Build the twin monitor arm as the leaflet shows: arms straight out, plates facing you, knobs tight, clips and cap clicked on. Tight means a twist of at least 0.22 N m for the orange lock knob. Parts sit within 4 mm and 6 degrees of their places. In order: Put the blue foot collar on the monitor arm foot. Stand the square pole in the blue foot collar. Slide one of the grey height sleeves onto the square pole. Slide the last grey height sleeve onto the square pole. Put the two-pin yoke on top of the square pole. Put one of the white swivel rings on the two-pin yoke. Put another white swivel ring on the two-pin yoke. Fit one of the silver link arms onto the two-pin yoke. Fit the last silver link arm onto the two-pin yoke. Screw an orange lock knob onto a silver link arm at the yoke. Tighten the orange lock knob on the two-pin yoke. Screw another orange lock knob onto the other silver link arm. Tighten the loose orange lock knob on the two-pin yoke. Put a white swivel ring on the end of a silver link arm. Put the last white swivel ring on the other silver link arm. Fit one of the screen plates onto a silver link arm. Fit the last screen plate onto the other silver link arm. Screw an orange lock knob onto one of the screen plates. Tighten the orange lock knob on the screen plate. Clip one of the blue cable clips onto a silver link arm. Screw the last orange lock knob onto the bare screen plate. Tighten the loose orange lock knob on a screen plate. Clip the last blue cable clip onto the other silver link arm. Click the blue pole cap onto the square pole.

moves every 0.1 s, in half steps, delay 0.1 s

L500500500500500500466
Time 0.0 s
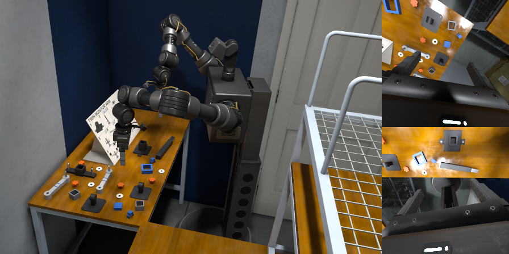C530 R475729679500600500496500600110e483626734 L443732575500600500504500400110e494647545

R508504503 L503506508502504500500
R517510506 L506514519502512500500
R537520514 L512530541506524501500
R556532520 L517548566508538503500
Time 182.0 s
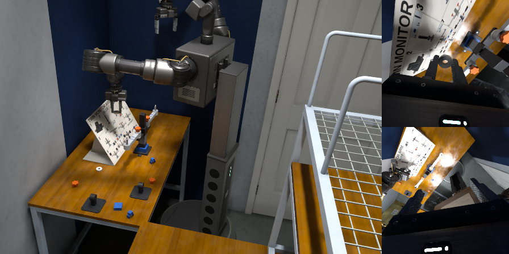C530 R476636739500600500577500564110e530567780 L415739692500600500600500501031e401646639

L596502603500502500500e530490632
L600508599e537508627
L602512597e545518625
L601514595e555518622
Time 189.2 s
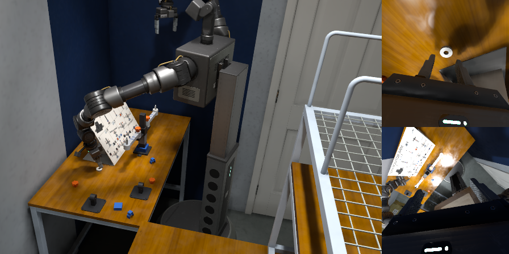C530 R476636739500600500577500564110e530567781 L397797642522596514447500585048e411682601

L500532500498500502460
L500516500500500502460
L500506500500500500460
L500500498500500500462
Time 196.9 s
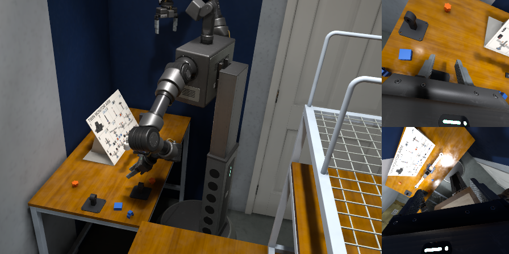C530 R476636739500600500577500564110e530567781 L444776602431571510512498599048e467693552

L553504490502508520500e602518485
L574506484501510528500e630524488
L568514485501508526500e621522495
L539526490e580518502
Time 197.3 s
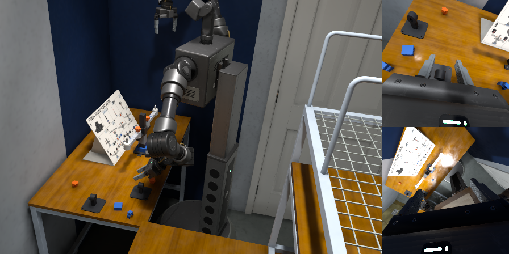C530 R475636739500600500577500564110e530567781 L454777599422561514517499598048e485696550

L510524497499502506500e538512506
L500516500e514506503
hold
hold
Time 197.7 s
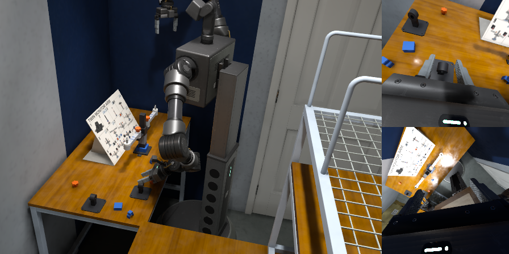C530 R476636739500600500577500564110e530567781 L457781598419557515519501598048e496699550

hold
L502498500
hold
L500506502
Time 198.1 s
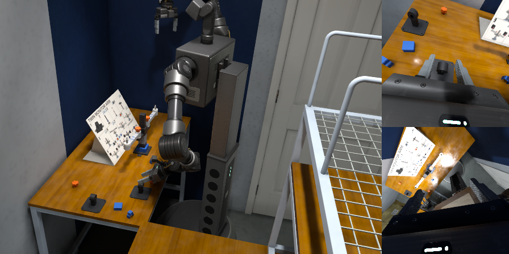C530 R476636739500600500577500564110e530567781 L457781598419557515519500598048e496699550

L500518502e512508503
L500536500e525516509
L502550498e533522514
L502548500e533522515
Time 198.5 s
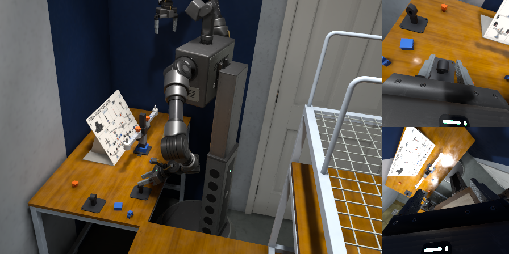C530 R475636739500600500577500564110e530567781 L457785599419557515519500598048e498700551

L500536500502500500460e525516511
L500520500502500498460e515508506
L500510500500500498460
L500502500498500498460
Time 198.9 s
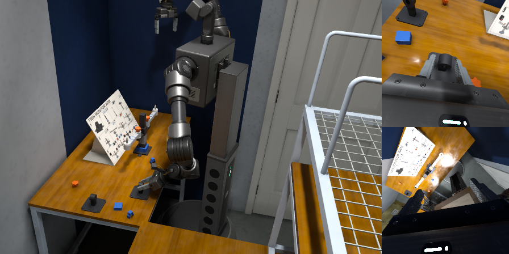C530 R476636739500600500577500564110e530567781 L457792599419557516519499598038e503704553

L500500500500500500490
L500500500500500500490
L500500500500500500490
L500488500
L500470500
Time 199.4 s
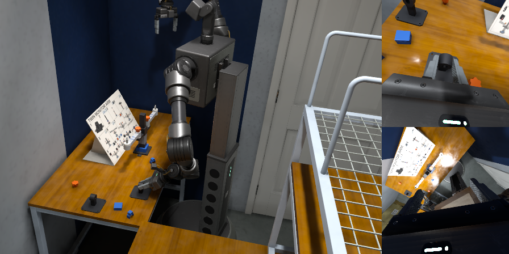C530 R476636739500600500577500564110e530567781 L457792599420557516519500598031e503704553

L485454508497502490500
L465446523495504473500
L446456539493508455500
L438476552492512441500
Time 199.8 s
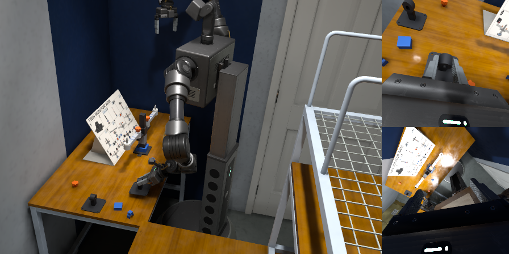C530 R476636739500600500577500564110e530567781 L455785600424564515520500598031e497697549

L442490550490512441500e323412501
L458492536489510451500e348416512
L476494520490508461500e386424516
L486496515494508465500e416436517
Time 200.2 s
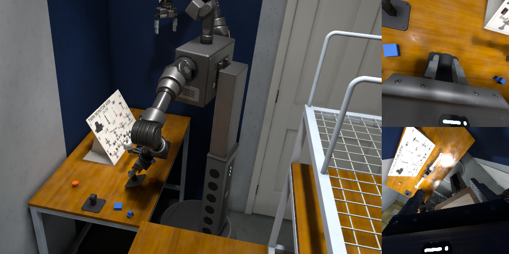C530 R475636739500600500577500564110e530567781 L444782609454587515526497597031e466682548

L488494515494506465500
L493494511492506463500
L497494510490506459500e460496518
L501494508490506457500e461516526
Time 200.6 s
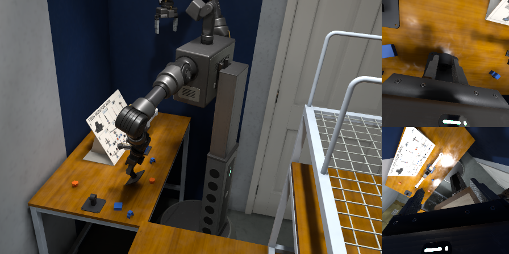C530 R476636739500600500577500564110e530567781 L442781613475596513530495595031e453673551

L507490509489506455500e458530532
L525482511486508444500e451544543
L541472514483508436500e444556556
L544460517482506440500e443550560
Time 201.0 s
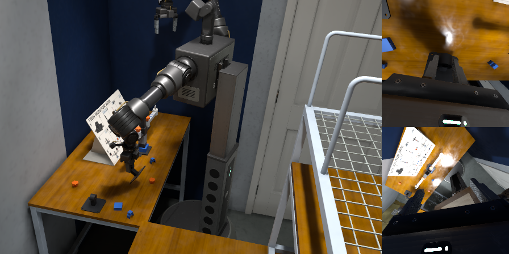C530 R475636739500600500577500564110e530567781 L444779614506600507533491594031e446677557

L544452521481504450500e443536560
L542448523483504456500e441518560
L531444531482504462500e429496567
L508438543483500472500e418470574
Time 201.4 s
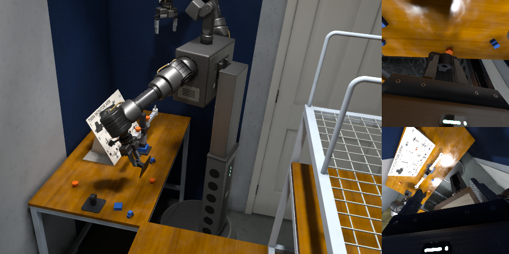C530 R475636739500600500577500564110e530567781 L452770618540592496533490594031e435684567

L488430553484498480500e415450580
L469424563486496484500e419440584
L448418573487496489500e422432590
L431418581488496495500e430424593
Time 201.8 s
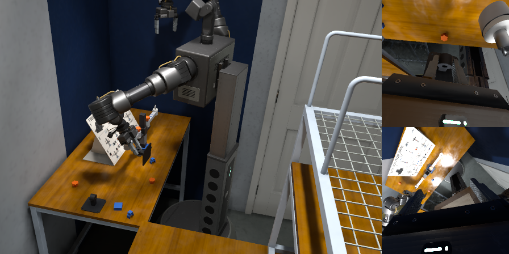C530 R476636739500600500577500564110e530567781 L451758627553584488532494595031e420676581

L423422582492496499500e440420592
L434448570494496499500e455426584
L459490542e472458559
L482518516498498500500e486486533
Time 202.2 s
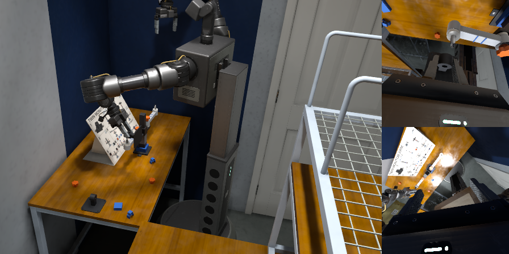C530 R475636739500600500577500564110e530567781 L438744642555582484529499596031e408661598

L496518502e497502510
Le500498502
hold
hold
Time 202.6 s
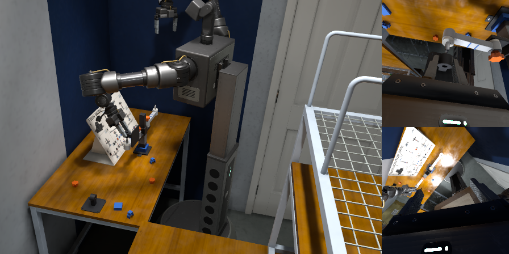C530 R475636739500600500577500564110e530567781 L435747643555582484528500596031e406660602

hold
hold
L500508500
L500516500e495500512
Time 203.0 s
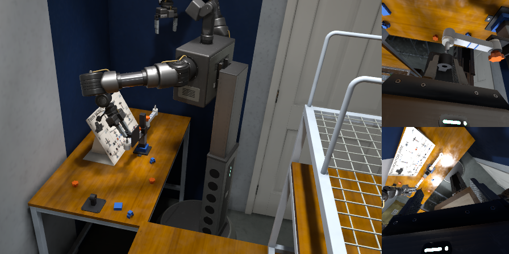C530 R476636739500600500577500564110e530567781 L436746644555582484528500596031e406659602

L500522500e494496515
L500524500e497500512
L500528500e499510508
L502534500e499516510
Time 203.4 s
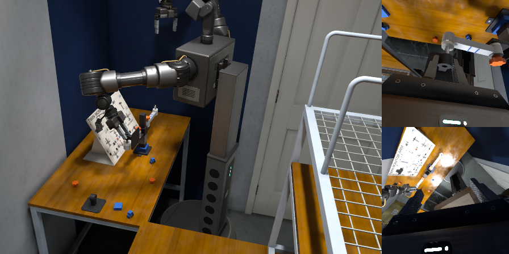C530 R475636739500600500577500564110e530567781 L435750644555582484528500596031e406660604

L500530500e499520508
L502524500500498500500e502514502
L506514497502496500500
L511510495506494503500
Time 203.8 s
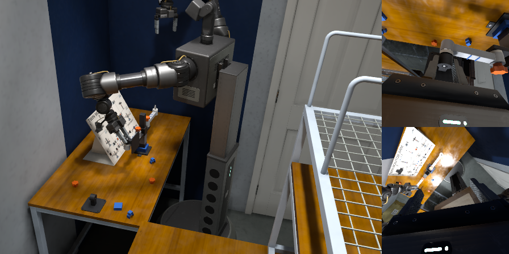C530 R475636739500600500577500564110e530567781 L436756644555582484528500596031e406663606

L513510493508492503500
L515508492506492503500
L513508491506492501500
L511508493506494501500
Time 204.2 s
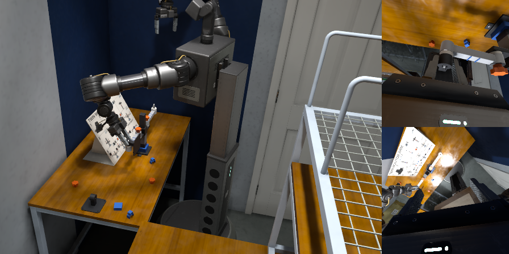C530 R476636739500600500577500564110e530567781 L438758642554583490523496597031e408664600

hold
hold
hold
L502500500500500500512
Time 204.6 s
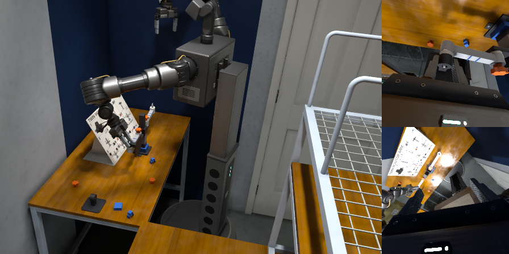C530 R476636739500600500577500564110e530567781 L439759641554584494521494598031e409665597

hold
hold
hold
L498500502
L484500502
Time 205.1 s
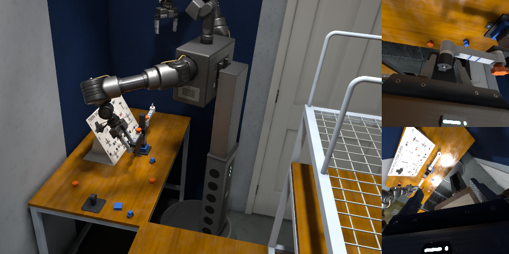C530 R476636739500600500577500564110e530567781 L439760641554584494521494598043e409665597

L466500502500500502505
L438502499501500506500
L419508489503498512500
L420520453507498533500
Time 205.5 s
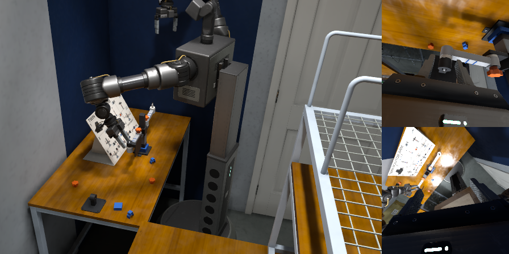C530 R476636739500600500577500564110e530567781 L433760642553585494521494598048e408664598

L435530415508498555500
L454534387513498572500
L463534377514498576500
L467532376514498576500
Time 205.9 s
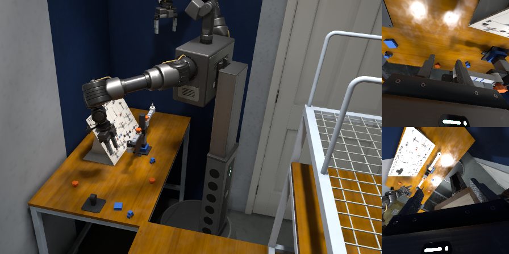C530 R475637740500600500577500564110e530567781 L419765629525597499521495598048e417662582

L468528384514498574500
L469522394513496568500
L472516407510496559500
L475514413508498555500
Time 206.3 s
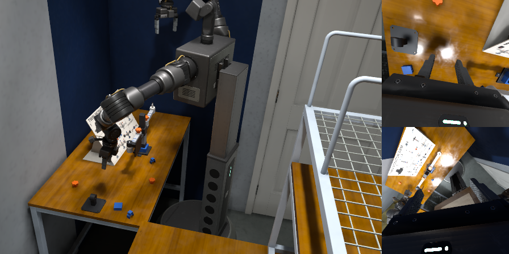C530 R476636739500600500577500564110e530567781 L413771606478597508522496598048e443661555

L477512417508498553500
L477512415509498551500
L477510415511498551500
L475514413510498553500e471566525
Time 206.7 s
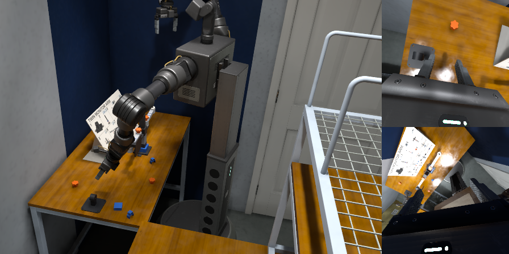C530 R476636739500600500577500564110e530567781 L409774590447584512521499598048e453660549

L475518411510498557500e475602532
L485526432509500547500e486614533
L498532460e499596526
L503526488505500513500e504556515
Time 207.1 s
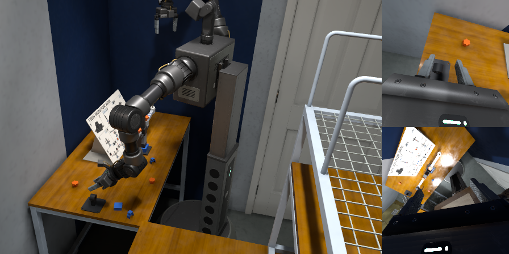C530 R475636739500600500577500564110e530567781 L404777574423562516520500598048e449674554

L502514500
hold
hold
hold
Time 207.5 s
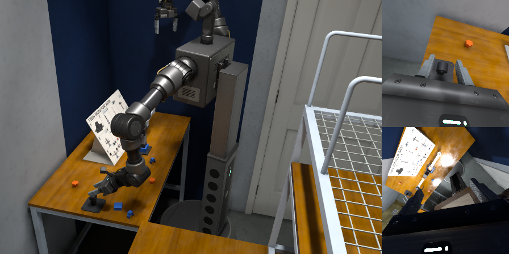C530 R476636739500600500577500564110e530567781 L404781573420557517521499598048e449682556

L500512500
L500524500
L500542500e507538511
L500550500498500500500
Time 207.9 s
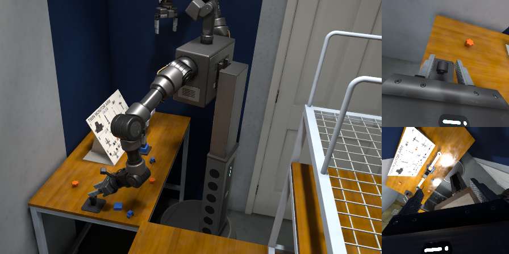C530 R476636739500600500577500564110e530567781 L404782573420557517520500598048e449684557

L502546500
L502532500500500500460
L502518500500500500460
L500506500500500500460
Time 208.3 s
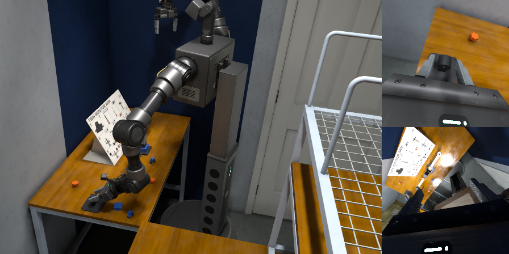C530 R476636739500600500577500564110e530567781 L404791573420557517521500598044e450691559

L500500500500500500468
L500498500
L500484500
L500466504500500498500
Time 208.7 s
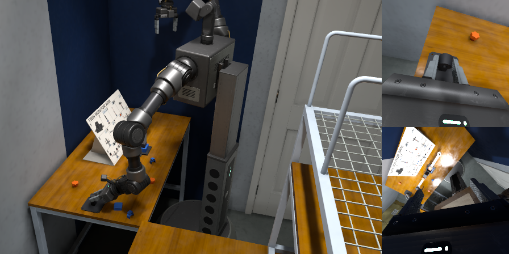C530 R476636739500600500577500564110e530567781 L404792573420557517521500598031e451692560

L501444528499502490500
L501434562500506482500
L505440601503512470500
L507452627506516464500
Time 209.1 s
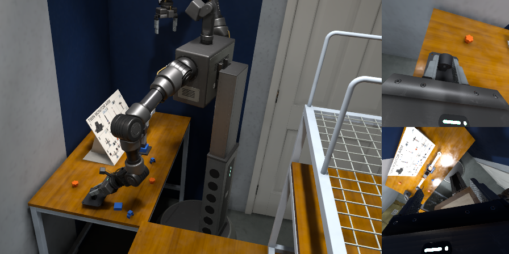C530 R475636739500600500577500564110e530567781 L404783577424562518522499598031e449680555

L507456642506514460500
L509454642506512458500
L511448640506508458500
L512442636504506460500
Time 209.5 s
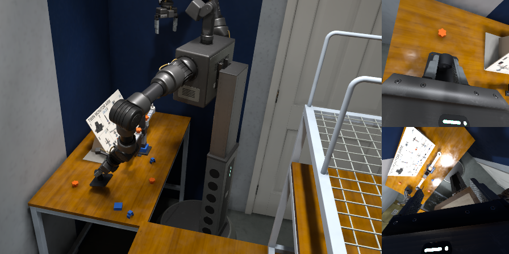C530 R476636739500600500577500564110e530567781 L405775603443578526528489595031e449666552

L512438632502502464500
L512436630500500464500
L514436630500498464500e414520567
L514434630498496464500e394516593
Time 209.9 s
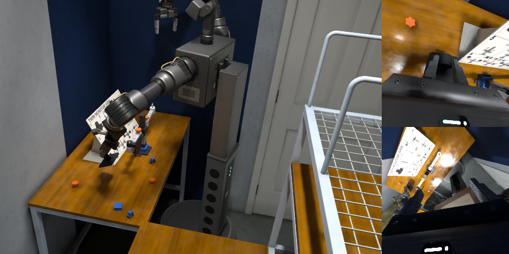C530 R476636739500600500577500564110e530567781 L408764628465589529526480594031e443665556

L515432626494494465500e383508616
L517432626491492467500e383498633
L521432625491492467500e394484644
L525432627491490467500e406470649
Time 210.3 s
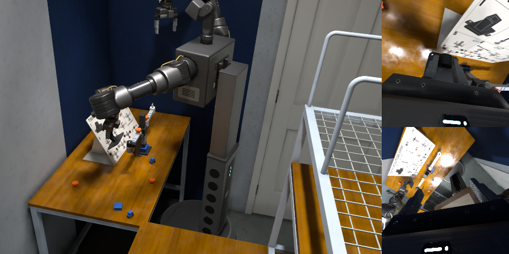C530 R475636739500600500577500564110e530567781 L411751652486595526519477595031e422667576

L529434628489490467500e419452656
Re504498496 L533436628487492468500e433430662
L537438627485492468500e449420662
L543442625485494470500e469428660
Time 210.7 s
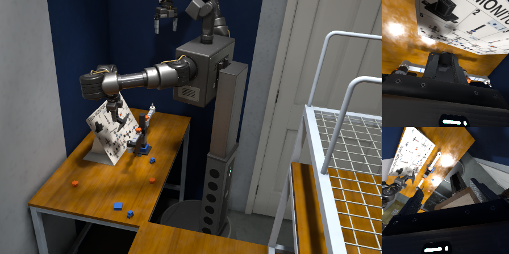C530 R475636739500600500577500564110e530567781 L416739677506598520508480598031e406658605

L547446626485494470500e484448653
L555454626485496470500e496464652
L563464627485498470500e510468656
L567474624487502470500e522476653
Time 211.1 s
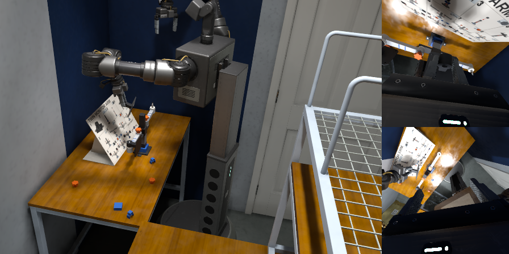C530 R476636739500600500577500564110e530567780 L425729701525596510501490599031e401647635

L576492619489508473500
L585508613491512473500
L596530605495516473500
L597546593499518476500
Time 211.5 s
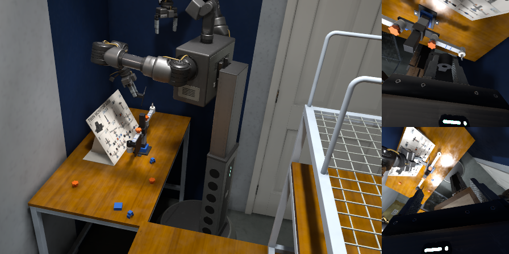C530 R476636739500600500577500564110e530566781 L439727724543590500504498600031e406646664

L594560578502520478500
L584566563506518483500
L554560540505512488500
L524548517
